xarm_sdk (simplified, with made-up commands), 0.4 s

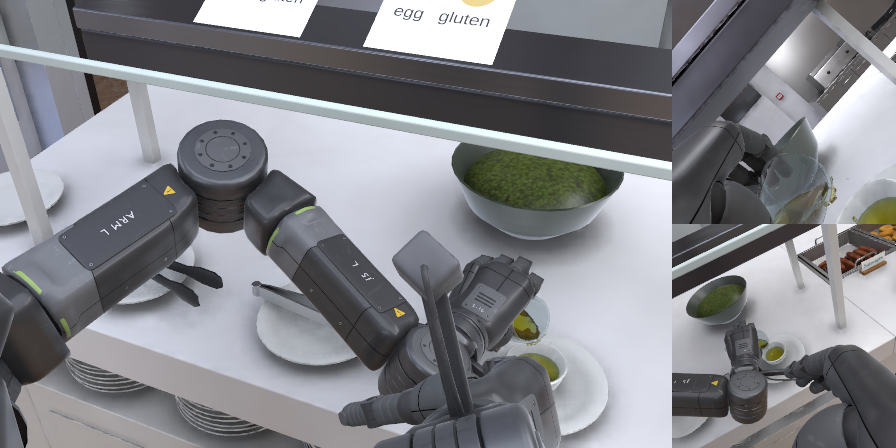R 387 -19 302, -20 75 -63, 98 11 -18, 96, tips 15 -12 123, 21 106 124, 4 106 125, -13 107 122, -28 104 102. L 616 231 90, 46 49 -74, -69 -33 -65, 49, tips 17 -12 124, 21 -76 125, 3 -75 126, -12 -69 121, -27 -76 109. Camera 217 -358 721, 25 77 -58, 94 -33 -5
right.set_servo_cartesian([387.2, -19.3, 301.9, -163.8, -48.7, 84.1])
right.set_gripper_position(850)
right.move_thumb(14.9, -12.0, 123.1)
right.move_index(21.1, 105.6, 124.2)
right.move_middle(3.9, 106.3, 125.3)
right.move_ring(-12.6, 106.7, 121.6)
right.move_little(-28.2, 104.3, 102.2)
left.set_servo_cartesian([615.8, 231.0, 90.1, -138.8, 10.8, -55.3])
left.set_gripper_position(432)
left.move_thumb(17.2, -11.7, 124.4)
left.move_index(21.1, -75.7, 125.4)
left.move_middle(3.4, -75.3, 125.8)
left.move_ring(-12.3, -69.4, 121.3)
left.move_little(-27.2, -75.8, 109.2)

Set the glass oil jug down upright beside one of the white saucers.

right.set_servo_cartesian([387.2, -19.3, 301.9, -163.9, -48.7, 84.1])
left.set_servo_cartesian([615.2, 233.1, 102.6, -144.4, -2.1, -55.7])
left.set_gripper_position(303)
left.move_thumb(17.2, -42.9, 117.6)
left.move_index(20.6, -58.2, 121.6)
left.move_middle(3.8, -65.0, 122.9)
left.move_ring(-11.9, -66.2, 120.6)
left.move_little(-27.0, -76.5, 109.2)
